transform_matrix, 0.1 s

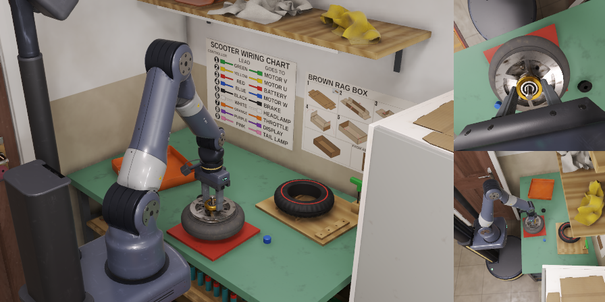R 420 104 113, 0 0 -100, 2 100 0, 49. Base. Camera -595 -1011 1060, 62 64 -45, 72 -70 -1
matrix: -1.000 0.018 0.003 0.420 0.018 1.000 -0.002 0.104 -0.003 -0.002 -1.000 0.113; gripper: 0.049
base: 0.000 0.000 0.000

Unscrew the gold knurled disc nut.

matrix: -1.000 0.008 0.002 0.419 0.008 1.000 -0.003 0.104 -0.002 -0.003 -1.000 0.113; gripper: 0.040
